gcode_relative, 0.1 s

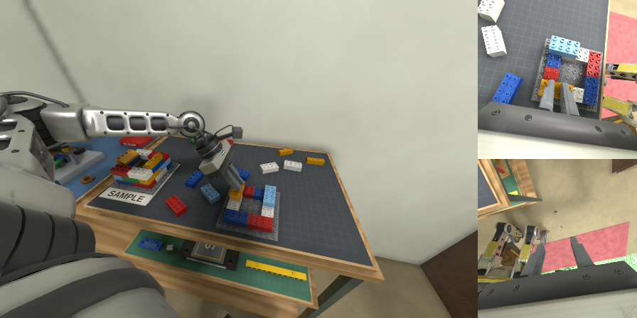R 342 -321 183, 0 0 -100, 33 -94 0, 48. L 388 231 74, 19 -53 -83, -94 -34 0, 13. Base. Camera 112 47 406, 68 44 -59, 55 -84 0

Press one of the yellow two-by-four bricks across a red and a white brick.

T2 G91 G1 X6.7 Y8.3 Z8.7 A1.4 B0.3 C-1.0 S48.0
